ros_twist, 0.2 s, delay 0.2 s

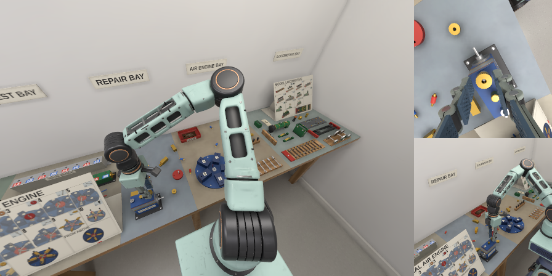R 328 237 139, 0 0 -100, -97 25 0, 33. Base. Camera -5 104 714, 65 -27 -71, -38 -92 0

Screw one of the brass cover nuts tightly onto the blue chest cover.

twist: {linear: {x: 0.000, y: 0.001, z: -0.003}, angular: {x: 0.00, y: 0.01, z: -1.62}}
gripper: {position: 0.016}
cmd_vel: {linear: {x: 0.000, y: 0.000}, angular: {z: 0.00}}
